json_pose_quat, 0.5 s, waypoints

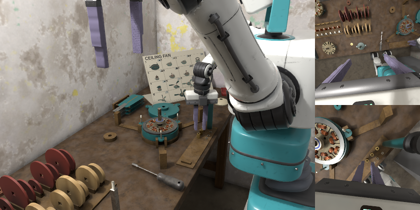R 327 -231 67, 1 0 -100, -87 -50 -1, 25. L 362 251 492, 0 0 -100, 0 -100 0, 128. Base. Camera 18 726 626, 43 -80 -41, -89 -46 -3
{"right": {"position": [0.327, -0.231, 0.067], "rotation": [0.001, -0.865, 0.501, -0.004], "gripper": 0.025}, "left": {"position": [0.362, 0.251, 0.492], "rotation": [0.000, 1.000, 0.000, 0.000], "gripper": 0.128}, "base": [0.000, 0.000, 0.000]}

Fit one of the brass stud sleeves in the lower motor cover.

{"right": {"position": [0.332, -0.233, 0.034]}}
